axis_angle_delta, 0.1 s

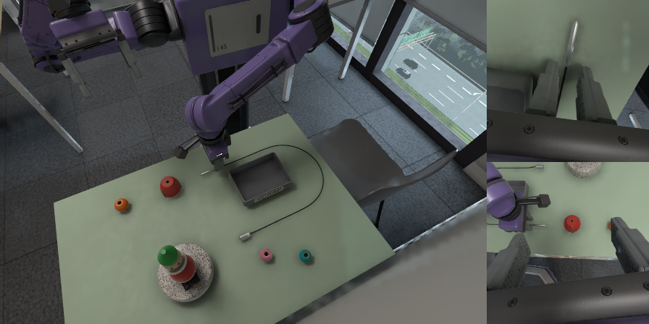R 355 -356 311, 64 14 -75, 27 -96 5, 94. L 440 -190 31, 0 0 -100, -100 -10 0, 24. Base. Camera 845 -249 672, -50 17 -85, 35 94 -2

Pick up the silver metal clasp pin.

right position: 0.0 0.0 0.0
left position: 0.1 0.0 -1.5; rotation: -0.54 -0.84 0.03 0.3
base: 0.0 0.0 0.0
